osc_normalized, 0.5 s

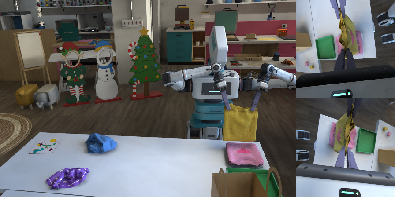R 428 31 1052, 37 28 -89, 93 -7 36, 7. L 440 172 1051, 32 -34 -88, -93 7 -36, 7. Base. Camera 2013 -302 1725, -93 -9 -35, -8 100 -4

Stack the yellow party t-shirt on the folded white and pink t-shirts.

[-0.212, 0.166, -0.159, 0.013, 0.073, -0.011, 0.91, -0.215, 0.172, -0.153, 0.016, 0.063, -0.021, 0.91, 0.000, 0.000, 0.000]
